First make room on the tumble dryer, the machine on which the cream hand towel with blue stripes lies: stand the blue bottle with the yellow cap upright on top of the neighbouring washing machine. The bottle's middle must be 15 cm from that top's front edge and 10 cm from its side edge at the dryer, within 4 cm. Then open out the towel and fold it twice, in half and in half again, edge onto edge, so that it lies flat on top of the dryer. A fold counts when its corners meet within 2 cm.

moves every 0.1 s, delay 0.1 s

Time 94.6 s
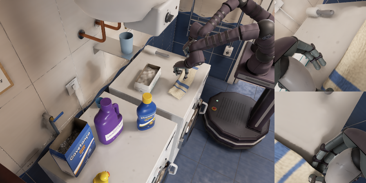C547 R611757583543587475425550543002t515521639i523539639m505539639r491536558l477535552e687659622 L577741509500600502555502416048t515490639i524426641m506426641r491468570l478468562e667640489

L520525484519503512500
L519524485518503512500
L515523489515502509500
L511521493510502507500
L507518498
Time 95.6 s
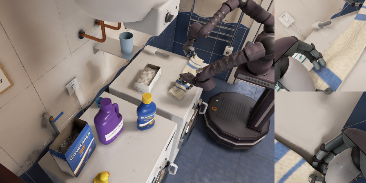C547 R611757583543587475425550543002t515521639i523539639m505539639r491536558l477535552e687659622 L586756505483594529548534419047t514489639i524426641m506426641r491468570l478468562e670651470

L506500509
L504500505t502501501
hold
Lt503502501
hold
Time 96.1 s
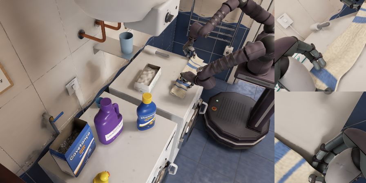C547 R611757583543587475425550543002t515521639i523539639m505539639r491536558l477535552e687659622 L587756508483594529548534419047t514488640i524426641m506426641r491468570l478468562e671650471

L502501501
Lt503502500
L500501500
L496501499t503503500
L493501497
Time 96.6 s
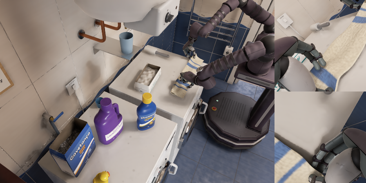C547 R611757583543587475425550543002t515521639i523539639m505539639r491536558l477535552e687659622 L587756508483594529548534419047t515489640i524426641m506426641r491468570l478468562e671650471

L490501496
L489501495t499502500
L489501495t497502500
L491500496t497503500
Lt496503501
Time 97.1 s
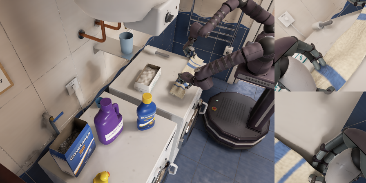C547 R611757583543587475425550543002t515521639i523539639m505539639r491536558l477535552e687659622 L582756506483594530548534419047t518489639i524426641m506426641r491468570l478468562e668653471

hold
Lt496503500
L501501499
hold
hold
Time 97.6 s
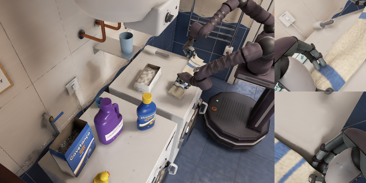C547 R611757583543587475425550543002t515521639i523539639m505539639r491536558l477535552e687659622 L581756506483594530548534419048t515490639i524426641m506426641r491468570l478468562e668653470

L501490496499499500500t498504500m500499500
L500481494498497498500
L494477492495493495500
L487480492492489492500t501499500
L481485492489486489500t502498500
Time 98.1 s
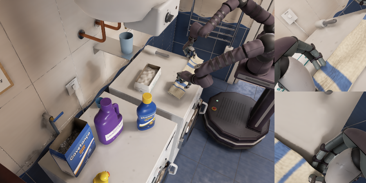C547 R611757583543587475425550543002t515521639i523539639m505539639r491536558l477535552e687659622 L580751504485595526553530420052t513493639i524426641m506426641r491468570l478468562e669650473

L478488492488484488500
L477491493488484488500t501499500
L476494493488483489500
L477499494487484489500
L477503494487484489500
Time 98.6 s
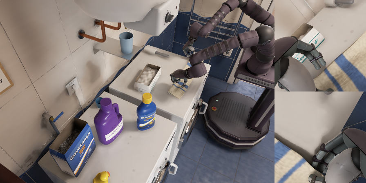C547 R611757583543587475425550543002t515521639i523539639m505539639r491536558l477535552e687659622 L570748499500600506575504433050t515491639i524426641m506425641r491468570l478468562e663644485

L478507495487484489500
L478510495488484489500
L481510497489486491500
L485509498491489493500
L492506499494493496500
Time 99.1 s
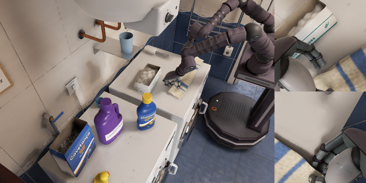C547 R611757583543587475425550543002t515521639i523539639m505539639r491536558l477535552e687659622 L562752496516598492586482452050t515491639i524426641m506425641r491468570l478468562e653647496

hold
hold
hold
hold
L499504502t500496500i500506500m500505500
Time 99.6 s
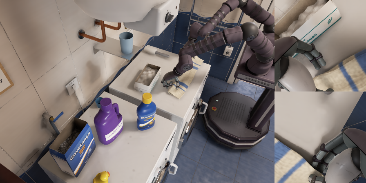C547 R611757583543587475425550543002t515521639i523539639m505539639r491536558l477535552e687659622 L561753496518598490587480455050t515491639i524426641m506425641r491468570l478468562e652648498

L498510504500500499500
L498514504t500496500i500506500m500505500
L499513503i500506500m500505500
L501508501t500498500i500506500m500505500
L503503499t500496500i500506500m500505500
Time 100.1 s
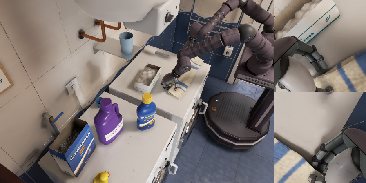C547 R611757583543587475425550543002t515521639i523539639m505539639r491536558l477535552e687659622 L560757497519598490587479455037t515486640i524435641m506433641r491468570l478468562e649650498

L504500498t500496500i500506500m500505500
L505499498t500495500i500506500m500505500
L504499499t500495500i500506500m500505500
L504499499t500495500i500506500m500505500
L504498499t500495500i500506500m500505500
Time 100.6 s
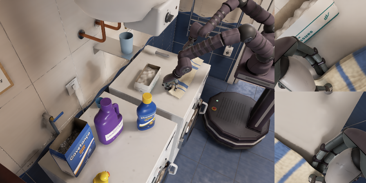C547 R611757583543587475425550543002t515521639i523539639m505539639r491536558l477535552e687659622 L561758496519598490587479455021t515480640i524445641m506441641r491468570l478468562e650650498

L505498498t500495500i500506500m500505500
Lt500495500i500507499m500505500
L504499499t500494500i499507499m500505500
Lt499494500i499507500m500506500
L503499500t499493499i499505499m500506499
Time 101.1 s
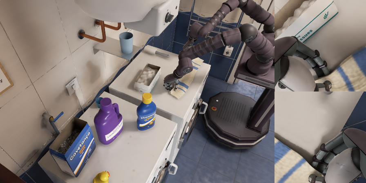C547 R611757583543587475425550543002t515521639i523539639m505539639r491536558l477535552e687659622 L562758496519598490587479455007t516475640i524454642m506449642r491468570l478468562e651649497

Lt499497499m500507499
Lm500507499
Lt500496499i499502499m500504499
Lt500485497i498506497m499505496r500499499l500500499
Lt501476493i496511495m499509493r500500496l500500497
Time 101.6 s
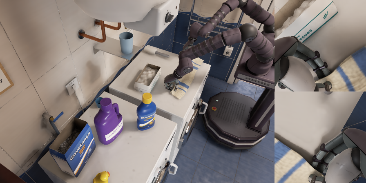C547 R611757583543587475425550543002t515521639i523539639m505539639r491536558l477535552e687659622 L563758496519598490587479455005t515475640i524455641m506454642r491468570l478468562e651649497

Lt502469490i495514493m499513492r500500496
Lm499513492r500500496l500499497
Lr500499496l500499497
Ll500499497
R504495499 L502495499499501498500r500499497l500499497
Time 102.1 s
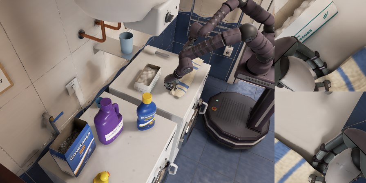C547 R611757583543587475425550543002t515521639i523539639m505539639r491536558l477535552e687659622 L563758496519598490587479455003t515473640i523456641m506453641r491467563l478467557e651649497

R508487497 L504487496497502494500r500499497l500499497
R512479494 L507479493494502490500r500499497l500499497
R516476492 L510473491492502486500r500499497
R517476491 L512472490492502486500r500498498l500499498
R517477491499499500500 L512475491492502486500
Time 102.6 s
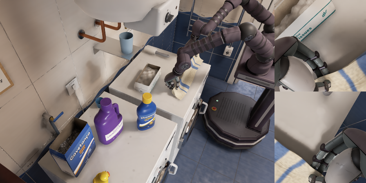C547 R614751581543587475425550543002t515521639i523539639m505539638r491536558l477535552e690655622 L565751493530594483582466454003t515473640i523455641m506454640r491465558l478466553e650649499

R514482493 L510481492494501490500l499499499
R509489496 L506488497496501494500
hold
hold
hold
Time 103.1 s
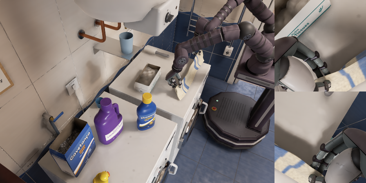C547 R618745579543587475424550542002t515521639i523539639m505539638r491536558l477535552e694650622 L568745490540589477577454456003t515473640i523456641m506454640r491464558l477465552e649649502

L502499500
hold
hold
hold
hold
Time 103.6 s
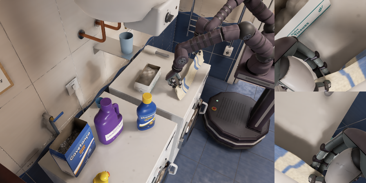C547 R618745579543587475425550542002t515521639i523539639m505539638r491536558l477535552e694650622 L569746490540589477577454456003t515473640i523456641m506454640r491464558l477465552e649649502

R503488500 L502488499500500499500
R506477498 L504477497
R509468496 L507468495499500499500
R513466494 L511466493499500498500
R519468490e514486501 L517468489498500498500
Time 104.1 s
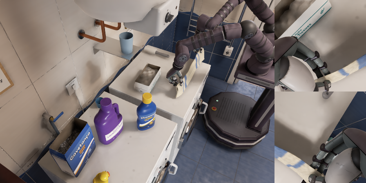C547 R620739578543587475425550542002t515521639i523539639m505539638r491536558l477535552e696647622 L570739489541588476576453456003t515473640i523456641m506454640r491464558l477465552e651647502

R524471487500501499500 L521472486
R526476486 L524476485499500498500
R524481487 L523480486
R517488492 L516487491
R509493497 L509493495
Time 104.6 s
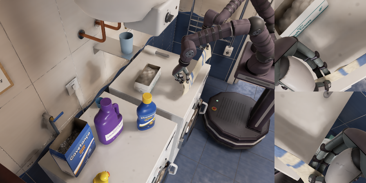C547 R629728572544586475425550543002t515521639i523539639m505539638r491536558l477535552e704639622 L579728483543587475575450457003t515473640i523456641m506454640r491464558l477465552e659640500

hold
hold
hold
hold
hold
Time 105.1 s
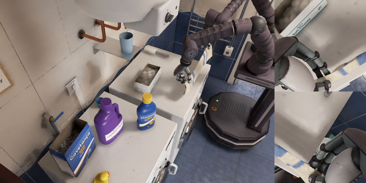C547 R630727572544586475425551543002t515521639i523539639m505539638r491536558l477535552e704639622 L579727483543587475575450457003t515473640i523456641m506454640r491464558l477465552e660640500

hold
hold
hold
hold
hold
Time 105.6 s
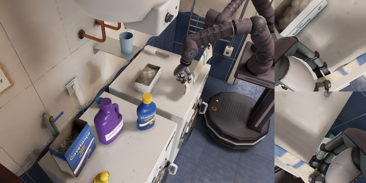C547 R630727572544586475425551543002t515521639i523539639m505539638r491536558l477535552e704639622 L579727483543587475575450457003t515473640i523456641m506454640r491464558l477465552e660640500

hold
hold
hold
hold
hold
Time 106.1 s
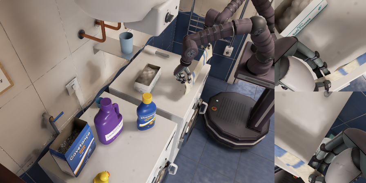C547 R630727572544586475425551543002t515521639i523539639m505539638r491536558l477535552e704639622 L579727483543587475575450457003t515473640i523456641m506454640r491464558l477465552e660640500

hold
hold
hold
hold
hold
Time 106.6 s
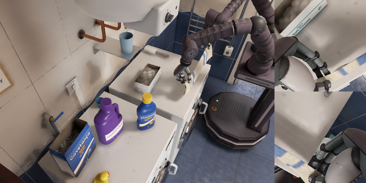C547 R630727572544586475425551543002t515521639i523539639m505539638r491536558l477535552e704639622 L579727483543587475575450457003t515473640i523456641m506454640r491464558l477465552e660640500

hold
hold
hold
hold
R516500492 L515499493499500500500
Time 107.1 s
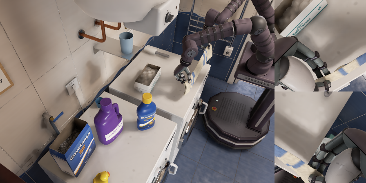C547 R630727572544586475425551543002t515521639i523539639m505539638r491536558l477535552e704639622 L579727483543587475575450457003t515473640i523456641m506454640r491464558l477465552e660640500

R530501484501499501500 L530500485
R545502475 L545501476
R551505472 L551504472
R548516475 L548514474500499500500
R540527479e507494494 L540526479
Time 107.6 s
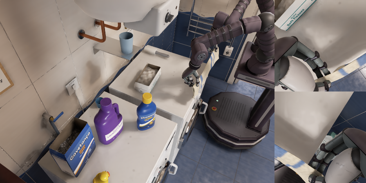C547 R646730563543587476424549543002t515521639i523539639m505539638r491536558l477535552e712633619 L595729474543586475575450457003t515473640i523456641m506454640r491464558l477465552e671633497

R528539486e496502494 L528538485
R517544492 L517543492
R499540502 L499540501
R484531511 L483531511
R470521518 L470521518
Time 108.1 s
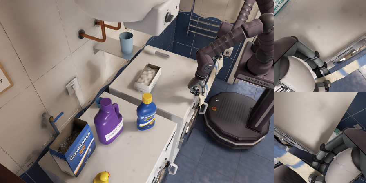C547 R650746560544587476425550543002t515521639i523539639m505539638r491536558l477535552e708636617 L600745471544586475575449458003t515473640i523456641m506454640r491464558l477465552e668636496

R463515522 L463514522
R461511524 L461511524
R460511525 L460511524e470523505
R460511524 L460511524
R460511524 L460511523
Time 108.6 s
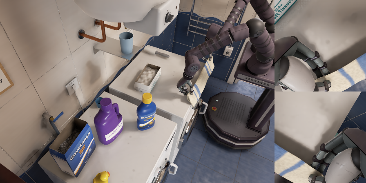C547 R636751569544587476425550543002t515521639i523539640m505539638r491536558l477535552e700642619 L585751480544586475575449458003t515473640i523455641m506454640r491464558l477465552e657643498

R461511524e479526508 L461511523
R462510524 L462509523
R464508522 L464507522
R465505521 L465505521
R468504520 L468504519
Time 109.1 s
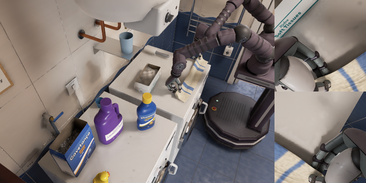C547 R619756578544587476425550543002t515521639i523539640m505539639r491536558l477535552e691652621 L568755489544586475575449458003t515473640i523455641m506454640r491464558l477465552e646654502

R472503518 L472504517
R482502512 L482502512i495515492
hold
R498499502
R501499501 L501498500t503471490
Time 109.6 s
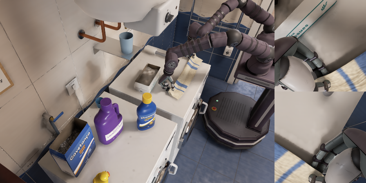C547 R609757583544587476425550543002t515521639i523539640m505539639r491536558l477535552e687660622 L559757494544586475575449458003t514473640i520455642m506454640r491464558l477465552e638663506

hold
hold
Rt502524494i497494496m500494496r500500501 L501499500t503475492i499513494m500509495l500500501
Rt501512497i500508500m501508500r500498505l501498504 Lt502491497i503497498m501494499r500502505l501502505
Rt500498500i502521502m502524502r500498506l501498505 Lt500510499i503479499m501478500r500502506l501503507
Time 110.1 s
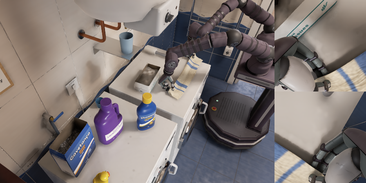C547 R609757584543587476425550543003t515522639i523540640m504540639r491536559l477535552e686660622 L559757494544586475575449458003t515473640i521455642m506454640r491464558l477465553e638663506

Rt500491501i501526502m502527502r500496509l501497508 Lt500517500i501475500m500474501r500504509l501501506
Rt499488501i500522500m501521501r500498508l500499506 Lt499520501i500477500m499480501r500502508l500501506
Rt500494500i499510499m500510500l500499505 Lt500510500i500490499m499487501l500501504
Ri499504500m500507501l500500502 Lt500502500i501494500m500491501
Ri500502500 Li501495501m500492501
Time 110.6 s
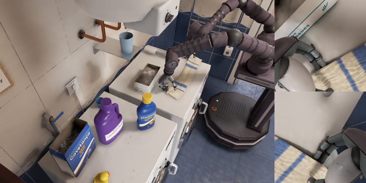C547 R609756584543587476424549543038t515515640i524569640m506567640r491532570l478532562e687660622 L559756494543587475576450458046t515490640i523428640m506429639r491468570l478468562e639662505

Rm500506501 Lm500492501
Lm500492502
Ri500502501 Li501495501m500492502
Rm501506502
R500499502500500502500 L500500503501500501500i501495501
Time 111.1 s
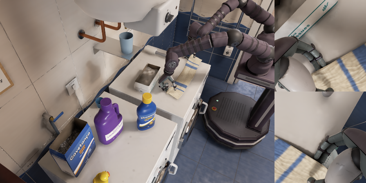C547 R609756584543587476424549543039t515514639i524569640m506569640r491532570l478532563e687660621 L559756494543587475576450458046t515490640i524428640m506428639r491468570l478468563e639662505

R497495503502500504500 L497497504502500504500i500494501
R496486504504500509500 L496488505505501508500m501492503
R497474502507500514500 L498477504508501513500
R503463508509500518500i500499500m499498500e528461496 L505467507509503515500i500501500m501498501
R510458519510500519500m499496499 L515462515508507516500i500504500m500505499
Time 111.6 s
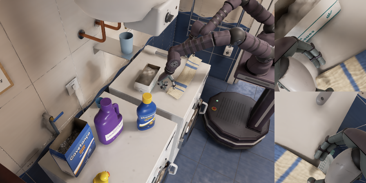C547 R607750585530594482419535546042t515514639i524571641m507573641r491532570l478532563e692651620 L557751496532593481580463453053t515490640i524423641m507420642r491468570l478468563e644655502

R517461535510500517500 L524468528505513512500m499506498
R521467549508500514500 L531478539501519506500m499505499
R524474558507500511500m500499500 L536487546498522501500
R525477563505500510500 L538493548496523499500m500501500
R526477564505500510500 L539494548495523498500
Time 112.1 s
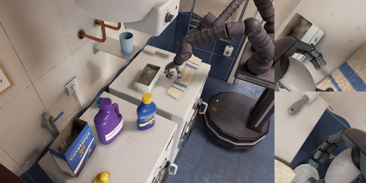C547 R613738603512599493414514549040t515514639i524570641m506570641r491532570l478532563e707637624 L567742509518596478571472436048t515489640i524426641m506426641r491468570l478468563e655643502

R527477564505500510500 L539494549495523498500
R527477563506500510500 L540494549494523498500
R526478563506500509500 L540494549494523498500
R526478563506500509500 L540495548494524499500
R526478564505501509500 L539497548495524498500
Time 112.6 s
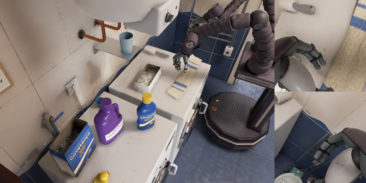C547 R622728630497600501413497549040t515514639i524570641m506570641r491532570l478532563e726627633 L582740528511593466546465418048t515489640i524426641m506426641r491468570l478468563e663635506

R525479560505500509500 L538500548495523498500
R523481556505500509500 L538503548495523498500
R518486542504500507500 L538506548495523499500
R512491525 L538509548495523499500
L537511548495523498500
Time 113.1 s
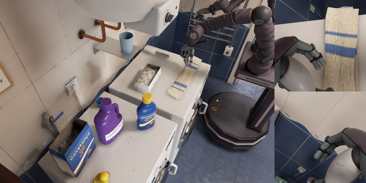C547 R631721653485599508414483549040t515514639i524570641m506570641r491532570l478532563e743624640 L597741548499590457515457411048t515489640i524426641m506426641r491468570l478468563e667632510

L537512548495523498500
L536513547494524498500
L537513548495524499500
R501499500 L537513547495523499500e488507521
L537513547495523499500
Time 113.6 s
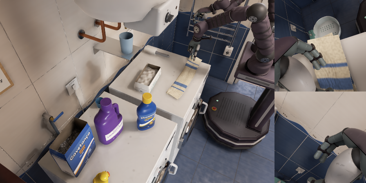C547 R631720654485598508414483549040t515514639i524570641m506570641r491532570l478532563e745624641 L611747568485587452483450415048t515489640i524426641m506426641r491468570l478468563e665632518

L535512544495522498500
L531511540496520498500
L524508529497515499500
L514505516
L507501506
